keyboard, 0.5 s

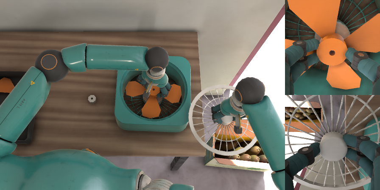R 277 985 288, 1 100 -1, -100 1 2, 31, tips 0 -25 145, 12 23 146, -12 25 146. L 43 1062 416, 0 100 -1, -90 0 45, 36, tips 0 27 145, 12 -26 146, -12 -26 146. Base. Camera 1156, 0 94 35, 100 0 0

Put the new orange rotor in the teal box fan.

R> x15 L> f11 x15
